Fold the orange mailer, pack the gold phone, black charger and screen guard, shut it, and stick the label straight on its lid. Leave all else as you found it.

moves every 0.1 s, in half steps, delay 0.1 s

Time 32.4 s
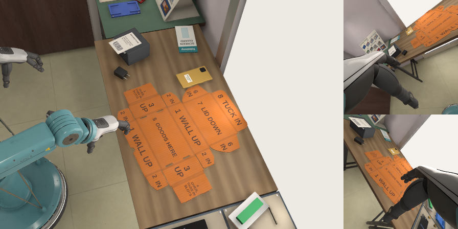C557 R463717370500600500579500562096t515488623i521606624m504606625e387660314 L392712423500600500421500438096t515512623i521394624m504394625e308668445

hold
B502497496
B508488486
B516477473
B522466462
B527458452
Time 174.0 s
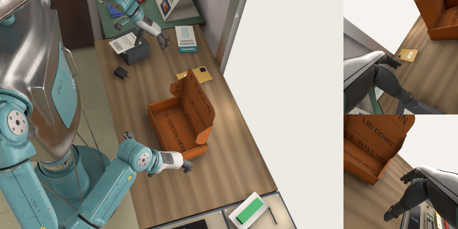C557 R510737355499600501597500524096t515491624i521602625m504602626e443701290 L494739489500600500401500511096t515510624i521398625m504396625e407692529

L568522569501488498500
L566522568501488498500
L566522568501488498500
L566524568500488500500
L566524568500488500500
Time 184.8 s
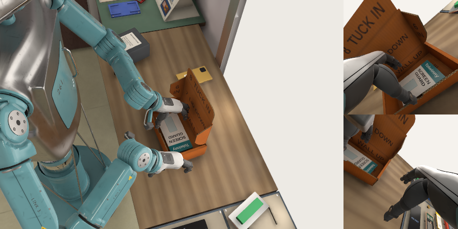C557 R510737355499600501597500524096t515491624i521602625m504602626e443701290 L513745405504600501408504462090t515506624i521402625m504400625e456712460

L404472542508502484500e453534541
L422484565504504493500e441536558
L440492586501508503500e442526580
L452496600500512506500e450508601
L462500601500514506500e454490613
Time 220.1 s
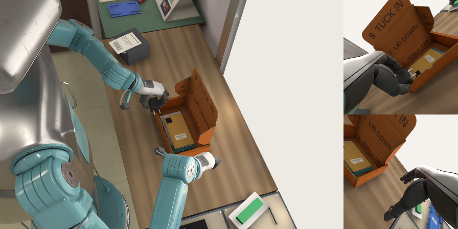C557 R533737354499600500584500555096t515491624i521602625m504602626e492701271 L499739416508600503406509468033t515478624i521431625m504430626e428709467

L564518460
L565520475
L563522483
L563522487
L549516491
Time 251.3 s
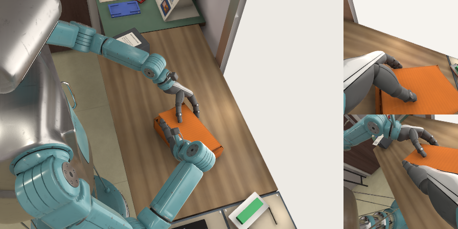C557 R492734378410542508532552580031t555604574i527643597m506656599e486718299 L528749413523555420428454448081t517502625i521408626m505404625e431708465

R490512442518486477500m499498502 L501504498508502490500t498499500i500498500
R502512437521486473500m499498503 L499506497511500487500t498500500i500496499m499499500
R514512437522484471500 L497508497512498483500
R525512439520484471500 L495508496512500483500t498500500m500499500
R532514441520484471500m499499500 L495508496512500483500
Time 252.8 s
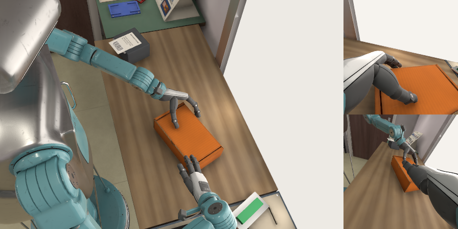C557 R525747343466593514508488599029t555604574i527643597m504653602e482711274 L528752412538560430420483442085t515503624i521404625m504404625e423715461

R575512489509488465500 L510460508484502524500t499499500
R547508492505494478500 L503450503491500514500t504501501
R518504497501498492500 L500444500t505501501
L498462499
L498486499t502500500
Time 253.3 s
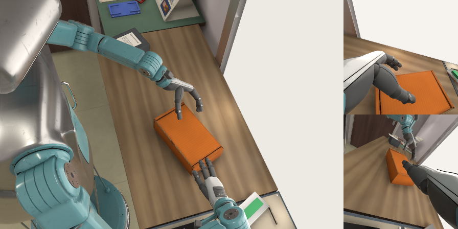C557 R538750341484597517498482598029t555604574i527643597m504653602e487710278 L529740413530558425423468444084t514503625i521404625m504404625e429708467

hold
hold
L467486518t500498500i500504500m500503500
L433472537t500492500i500509500m500508500e443480553
L417464546t500488500i500513500m500512500e427470562
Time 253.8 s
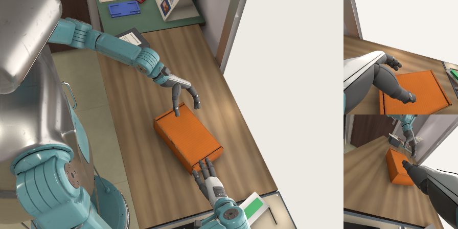C557 R539750341484597517498483598029t555604574i527643597m504653602e487710278 L525738415530559425423468444081t515501625i521406625m504405625e427708469

L417464546t500489500i500513500m500512500
L417466546t500489500i500513500m500512500
L423468542t500490500i500512500m500512500
L451478526t500490500i500512500m500512500
L482492509497502501500t500490500i500507500m500511500
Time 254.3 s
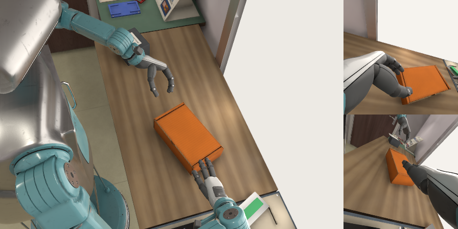C557 R538750341484597517498483598029t555604574i527643597m504653602e487710278 L504729427531559425424468444045t515485625i521426625m504424625e407698483

Lt500490500i500505500m500505500
Lt500498500i500501500m500501500
Lt501494498i500507499m500503499
Lt500498500i500502500m500502500
Lt500495499i500502499
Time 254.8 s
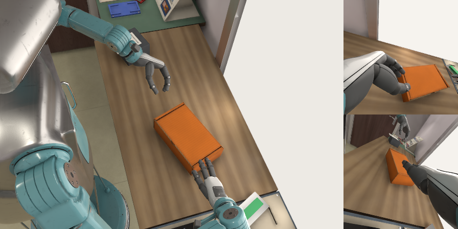C557 R538750341484597517498483598029t555604574i527643597m504653602e487710278 L503728427530558424423467445026t515474624i521435625m504432625e405697485

L499502502t501489498i500505499m500503499
Lt500501500i500499500m499500500
Lt500497499i500502500m500502499
Lt499505501i500496501m500499500
Lm500499501
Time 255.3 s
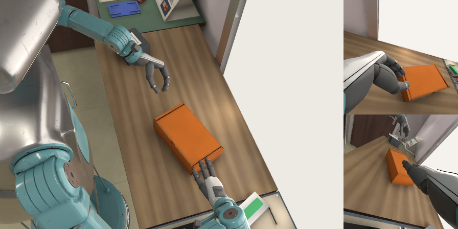C557 R538750341484597517498483598029t555604574i527643597m504653602e487710278 L503728428530558424423467445019t516470623i521437625m504435625e405697485

Lm500499501 B500497505
B501488519
R501500498 B503477536
B505469550
L503500497 B506465556
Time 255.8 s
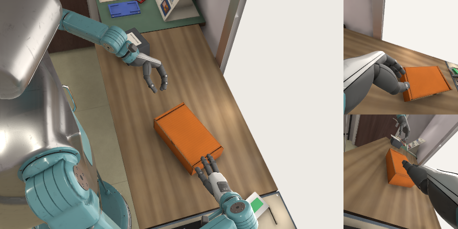C557 R543749345483597515490483598029t555604574i527643597m504653602e494710278 L501728429536558427428467439024t515472624i521434625m504434625e400697480

B506467553
B504474542
B502484526
hold
hold
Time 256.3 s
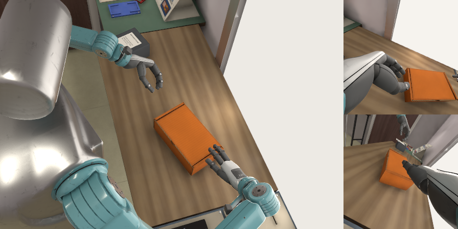C557 R552750354481597513475483595029t555604574i527643597m504653602e517710280 L498728429546558433438467429024t515472624i521434625m504434625e389697463

hold
hold
hold
hold
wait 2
L501500498501502498500
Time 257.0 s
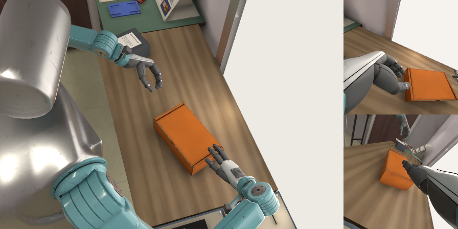C557 R552750354481597513475483595029t555604574i527643597m504653602e516710281 L497728430546558433438467429024t515472624i521434625m504434625e389697463

L499502497502506494500e493506496
L499506497504510489500e487512489
L497508497506514483500e482516485
L497508497507514479500e475518481
L493510502511514474500e468522475
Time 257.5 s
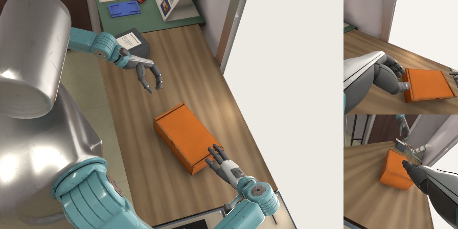C557 R552750354481597513475483595029t555604574i527643597m504653602e516710280 L497729429546556431431474433024t515472624i521434625m504434625e386699461

L490512511517514468500e463522471
L484514522523510463500e456522468
L478516535527502463500e453520463
L470520547535496463500e448518460
L462524559544488464500e446514459
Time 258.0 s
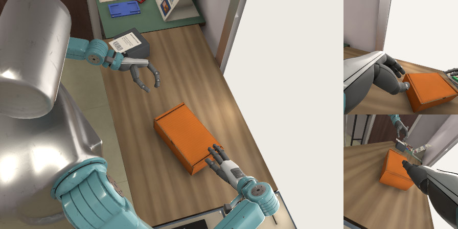C557 R552750354481597513475483595029t555604574i527643597m504653602e516710281 L494732434555553436422507438024t515472624i521434625m504434625e376704454

L451528570549482468500e445510456
L438530579555474474500
L427532587559468482500e443498456
L416530588563466489500e446492459
L408526587562464497500e449488462
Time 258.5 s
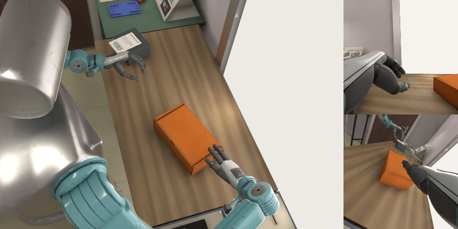C557 R552749354481597513475483595029t555604574i527643597m504653602e516710280 L480740454578557474441554440024t515472624i521434625m504434625e361706443

L403524582558462502500e453488463
L404520574554464507500e461488466
L410514563549468512500e468488470
L422508552541472511500e474488477
L437506538530478510500e480490483
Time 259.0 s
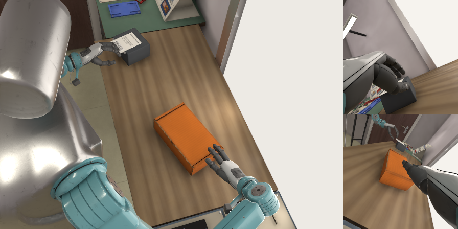C557 R552749354481597513475483595029t555604574i527643597m504653602e516710280 L455745477576558530455579459024t515472624i521434625m504434625e349701434

L456504525520484509500e487494487
L477500513511492506500
hold
hold
L503500499500500500500
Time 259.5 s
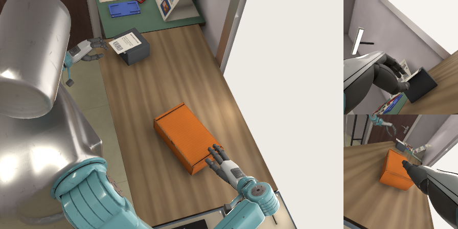C557 R552750354481597513475483595029t555604574i527643597m504653602e516710281 L444746484567556548454583467024t515472624i521434625m504434625e346699432

hold
L505502504
L516510514
L527516521
L530514525500498500500
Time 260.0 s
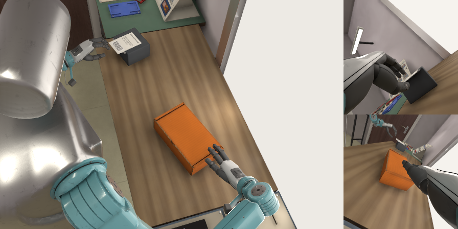C557 R552750354481597513475483595029t555604574i527643597m504653602e516710281 L447747486567556548454583467024t515472624i521434625m504434625e348701432

L527508521
L522506516
L518502515
L516500514
L515500511
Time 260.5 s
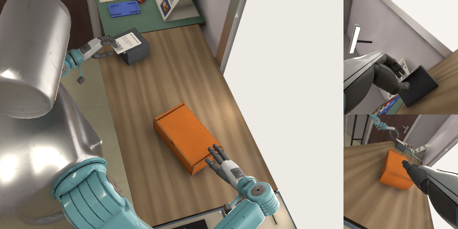C557 R552750354481597513475483595029t555604574i527643597m504653602e516710281 L453749491567556549455583467024t515472624i521434625m504434625e354706434

L509500505
hold
L500500500
hold
Lt500497500i500503500m500504500
Lt500496500i500504500m500505500
Li500505500m500505500
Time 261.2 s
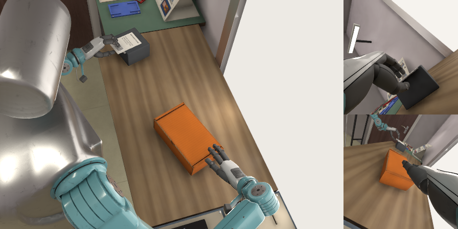C557 R552750354481597513475483595029t555604574i527643597m504653602e516710281 L455749492567556549455583467023t515472624i521434625m504434625e356707435

Lt500497501i500505500m500505500
Lt500497501i500505500m500505500
Lt500497500i500505500m500505500
Lt500495500i500505500m500506500
Lt500494500i500505500m500506500
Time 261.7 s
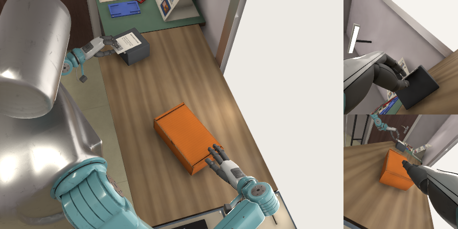C557 R552750354481597513475483595029t555604574i527643597m504653602e516710281 L455749492567556549455583467010t515467625i521442625m504443626e356707435

Li500505500m500501500
Li500505500m500500499
Lt500496498i500502499m500504498
Lt500493497i499504497m500505498
hold
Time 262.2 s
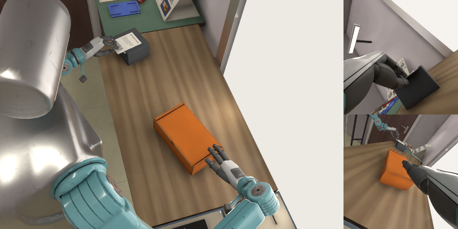C557 R552750354481597513475483595029t555604574i527643597m504653602e516710281 L455749492567556549455583467003t515463625i521446626m504445626e355707435

hold
hold
Lt501493498
Lt501492497i500504499
Lt501491497m500505498
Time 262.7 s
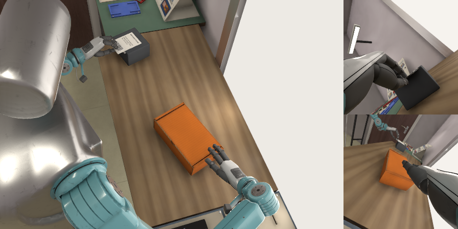C557 R552750354481597513475483595029t555604574i527643597m504653602e516710281 L455749492567556549455583467001t515462624i520447624m504446626e356707435

Lt501490497i500505499
L500500500
L496488499
L493474496
L492464493500502500500
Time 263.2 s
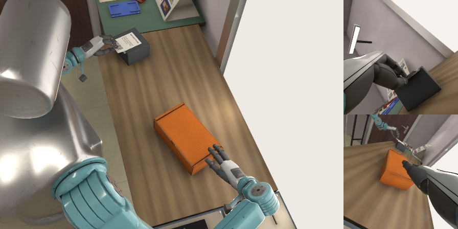C557 R552750354481597513475483595029t555604574i527643597m504653602e516710281 L455747492567556549455583467000t516460624i521447625m504447625e355706435

L486454491500504500500t500494498i500506497m501504498
L485440493500512500500e465446524
L485428493499518502500e461422542
L485422493501522503500
L490424486502524501500
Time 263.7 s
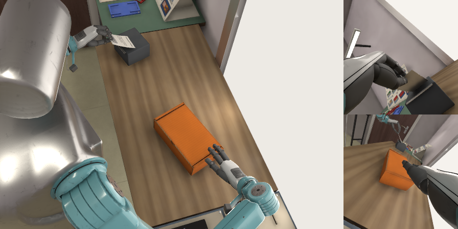C557 R552750354481597513475483595029t555604574i527643597m504653602e516710281 L451732490571557542451582472000t516459623i521448624m504448625e347695438

L507430473502528501500
L527444456499534502500
L548470438499536502500
L564492426501536503500e539472553
L569500424501534503500
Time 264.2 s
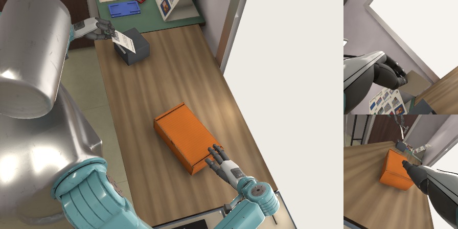C557 R552750354481597513475483595029t555604574i527643597m504653602e516710280 L458718478579558520443581487000t516459623i521448624m504448625e345675451

L569502426501534503500
L569502424499534502500
L570502422499534504500
L572502423501536504500
L572502423501536504500
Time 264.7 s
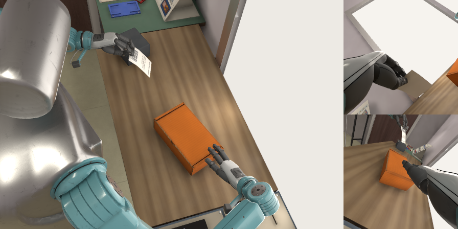C557 R552749354481597513475483595029t555604574i527643597m504653602e516710281 L476719456580560496440580506000t516459623i522448624m504448625e357681458

L572504423499536502500
L574504421499534502500
L574502421501534504500
L574502421501536504500
L574502423501536503500
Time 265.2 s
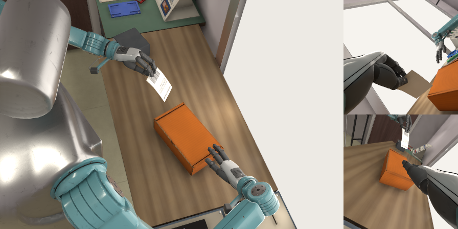C557 R552750354481597513475483595029t555604574i527643597m504653602e516710281 L493720437574562475442578523000t516459623i522448624m504448625e378687466

L572502423501534503500
L572502423501534504500
L572502423501534504500
L574500423501534503500
L574500421499534502500
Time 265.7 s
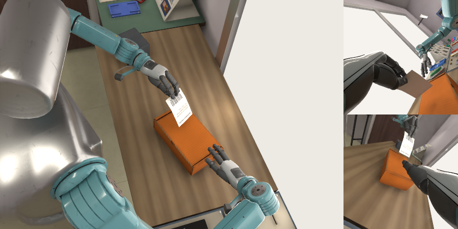C557 R552750354481597513475483595029t555604574i527643597m504653602e516710281 L514721414559564451452576542000t516459623i521448624m504448625e408686469

L574502421501534504500
L563502430501530504500
L537500459
L510500489500504500500
hold
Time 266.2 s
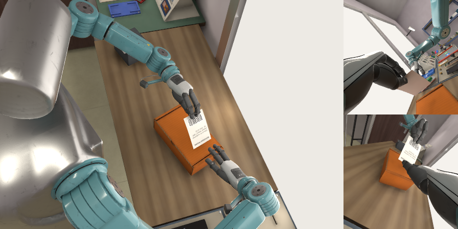C557 R552750354481597513475483595029t555604574i527643597m504653602e516710281 L528721397544566439461575553000t516459623i522448624m504448625e436683460

hold
R481496506492502493500 L496516505501498496500
R460490512484504486500 L488532511504498495500
R449486515480504483500 L482540515504498495500i499506497
R453488514484504484500 L485538514504498495500
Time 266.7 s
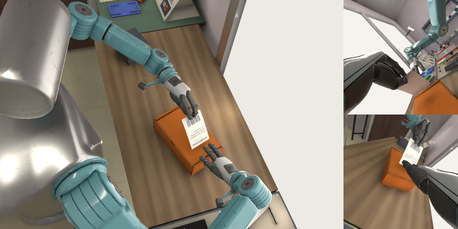C557 R547748355488599505476492597029t555604574i527643597m504653602e515710278 L526725399546566440462575554000t516459623i521448624m504448625e435685460

R472494510490502491500 L493532508503498497500
R489498503 L497524503
L496522507
R500500500 L489528515
L487530519498500499500
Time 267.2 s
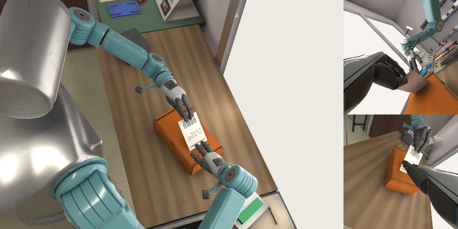C557 R542747356494600499477499597029t555604574i527643597m504653602e514710276 L524733402548566442463575555000t516459624i521448624m504448625e433690459

L487532519
L489532515
R499502502 L490530511
R491510514 L493526508501500498500
R481520525 L496522507
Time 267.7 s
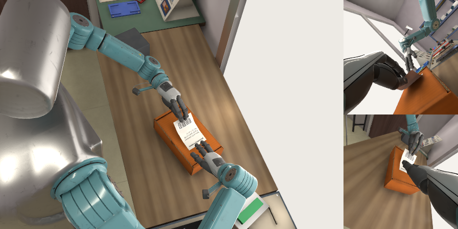C557 R542747357493600499477499597029t555604574i527643597m504653602e514710277 L521741406549565441464576554000t516459624i521448624m504448625e431694457

R480524527 L496522505498500499500
R483526520 L497520503
R491524508 L499512502
R496522501
R501518498
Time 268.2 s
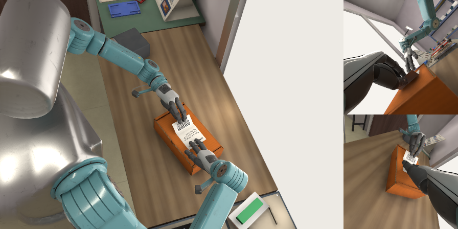C557 R538754362493600499477499597029t555604574i527643597m504653602e512713280 L521746407549564441464577553000t516459624i521448624m504448625e431697455

R501518496
R501520496m500499502
R501518496m500499502
R498500499m500498503
R496480505m499496505
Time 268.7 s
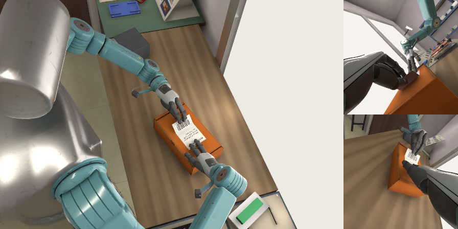C557 R538757361493600501477497597031t555604574i527644597m505657597e510714279 L521746407549564441464577553000t515460624i521449624m504448625e432697454

R497466509m500495506
R493464515
R480476527m500499501
R472490541m500501499
R474508535
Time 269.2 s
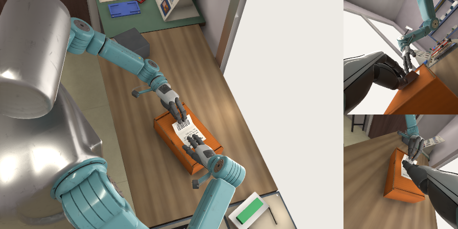C557 R535750366493600499477499597029t555604574i527643597m504652603e512713282 L521746407549564441464577553000t516460624i521449624m504448625e431697455

R482520522
R492526506
R499526496
R503528492
R503528492
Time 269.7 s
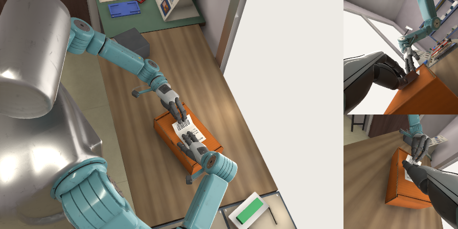C557 R532755369493600500477499597030t555604574i527643597m505655600e511716285 L521746407549564441464577553000t516460624i521449624m504448625e431697455

R503532492
R501534492
R500528494i499499501m498496506
R500522494m497492510
R499518496
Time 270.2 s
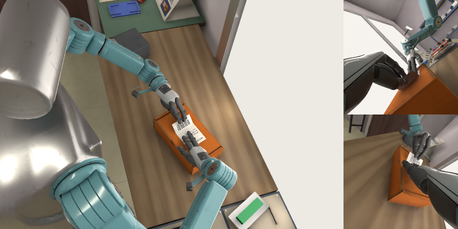C557 R532759368493600505477494597035t555604574i528647592m506661591e508716283 L521745407549564441464577553000t515460624i521449624m504448625e432697454

Ri499496505
Ri498495506m497488515 Lt501495498i499504498m500502499
Rm496486517 Lt500498500i500501500m500501500
Ri498494507m496485518 Lt500501500i500499500m500499500
Rm496484518 Lt500501500i500499500m500498500
Ri499494507m497483519 Lt500502500i500498500m500498500
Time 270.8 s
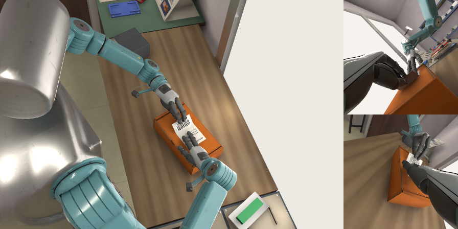C557 R532759369493600506477493597033t555604574i527645594m505659594e508717283 L520745407549564441464577553000t515461624i521448624m504447625e431697455

Ri499494507m497482519 Lt500503500i500497500m500497500
R500520494484502499500i499494507m497481520 Lt500506500i500495500m500494500
Ri499494507m496480520 Lt501507500i500495501m500494500
Ri499494507m496480520 Lt501507500i500495501m500495500
Rm496479520 Li500496501
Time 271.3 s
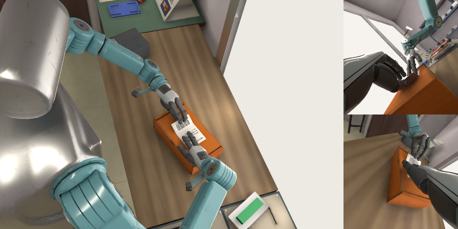C557 R532759369493600506477492597032t555604574i527644597m505658596e508717283 L520745407549564441464577553011t515467624i521442624m504441625e431697455

Rm496479521 L501500503t501503501
Ri499495505m496478521 L498498506
Rm496478521 L495496509
L491494516t501499500
Rm496478521 L487494521t501498499
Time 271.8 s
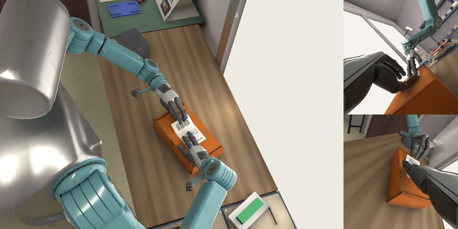C557 R532759369493600507477492597031t555604574i527643598m505657598e508717283 L520745407549564441465577553018t515472625i521439625m504439625e431697455

Rm496477521 L485494527t501497499
Rm496476522 L484494528t500497499
Rm496475523 L484494528t500497499
Ri499496504m496475523 L487498519t499498500
Rm496474523 L490498518
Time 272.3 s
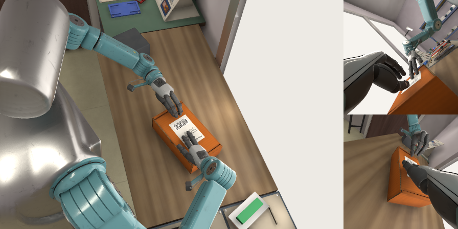C557 R532758370493600507477492597031t555604574i527643598m505657598e508717283 L516744413549564441464577553014t516469624i521439625m504439625e427695458

Rm496473524 L490498518
Ri499497503m496472524 L494500513
hold
Rm496472524
Rm496471524
hold
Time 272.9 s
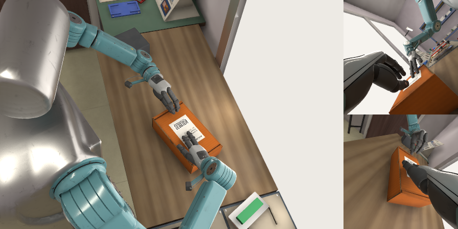C557 R532758370493600507477491597030t555604574i526642598m505656599e508717283 L514743416549564441464577553013t515468624i521439625m504439625e425694460

Ri499498502m495470524
Rm495469525 L504500499
Rm495468525 L506502500
hold
Rm496468525
Ri500499501m496467525
hold
R504520489i500500501m496466525 L498490506t500506500i500494500m500494500
R502504494 L489468515t500512500i500488500m500488500e483472526
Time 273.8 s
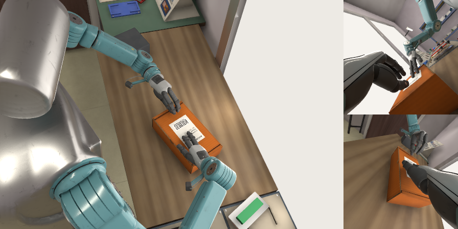C557 R532758370493599508477491597029t555604574i526641599m504655600e508717283 L514744416549564441464577553013t515468624i521439625m504439625e426694459

R500492500481500500500i501502499m496467524 L478444522t500517500i500483500m500483500
R496486505i501502498m498471520 L467426523t500518500i500482500m500482500
R493482508484498499500i500502498m499475516 L460414520t500518500i500482500m500483500
R492478510i500502497m500477514 L458408520i500488500
R484484522m500491506 L466428514m500494500
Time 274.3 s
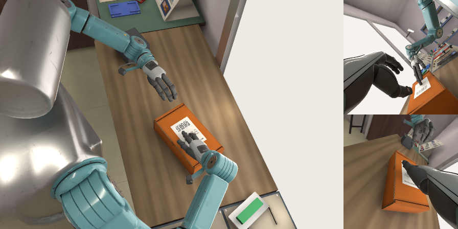C557 R531752372494600504476495597020t555604574i527643598m500635617e511716285 L507728421549564441464576554057t515489625i521417625m504417625e416684469

R473494537m501499501e499510542 L483466507
R468506540i500501498m501507496
R479518527i500501498m501510495
R488526511i500501498m502510494
R494532498m503508494
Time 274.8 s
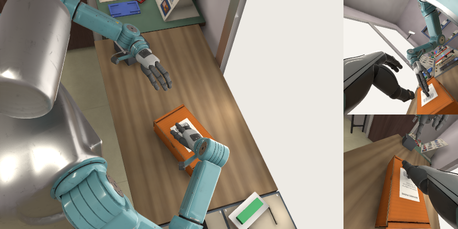C557 R526751379494600500476498597019t555604574i526642599m501633619e510718292 L503719423549564441464577553070t515496624i521411625m504411625e409678472

R500536494m504504496
R501538492m504501499
R500522494
R499492497m501496505
R502464494m501495505
